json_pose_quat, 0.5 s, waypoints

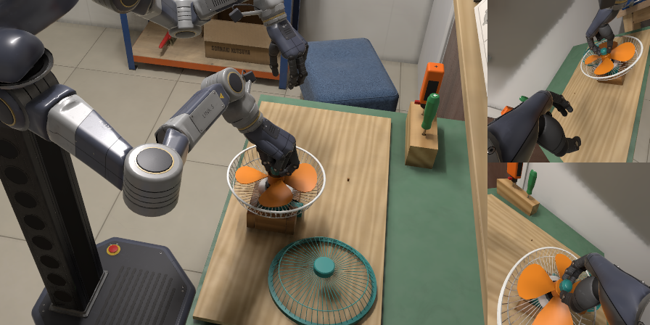R 512 -17 170, 0 1 -100, 100 -5 0, 17, tips 15 31 124, 24 63 125, 7 62 125, -10 42 56, -22 42 51. L 481 258 218, 0 0 -100, -81 58 0, 48, tips 15 -15 124, 23 -78 126, 6 -78 126, -10 -40 66, -21 -40 59. Base. Camera 642 -917 1052, -16 70 -69, 98 22 0
{"right": {"position": [0.512, -0.017, 0.170], "rotation": [0.002, -0.724, -0.690, -0.003], "gripper": 0.017, "thumb": [0.015, 0.031, 0.124], "index": [0.024, 0.063, 0.125], "middle": [0.007, 0.062, 0.125], "ring": [-0.010, 0.042, 0.056], "little": [-0.022, 0.042, 0.051]}, "left": {"position": [0.481, 0.258, 0.218], "rotation": [0.000, 0.456, -0.890, 0.002], "gripper": 0.048, "thumb": [0.015, -0.015, 0.124], "index": [0.023, -0.078, 0.126], "middle": [0.006, -0.078, 0.126], "ring": [-0.010, -0.040, 0.066], "little": [-0.021, -0.040, 0.059]}, "base": [0.000, 0.000, 0.000]}

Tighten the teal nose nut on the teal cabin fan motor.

{"right": {"position": [0.512, -0.016, 0.170], "rotation": [0.000, -0.969, -0.246, 0.002], "gripper": 0.002, "thumb": [0.018, 0.052, 0.116], "index": [0.022, 0.051, 0.121], "middle": [0.006, 0.054, 0.121], "ring": [-0.011, 0.042, 0.056], "little": [-0.021, 0.042, 0.051]}, "left": {"position": [0.481, 0.259, 0.217], "index": [0.024, -0.079, 0.126], "middle": [0.006, -0.079, 0.125]}}
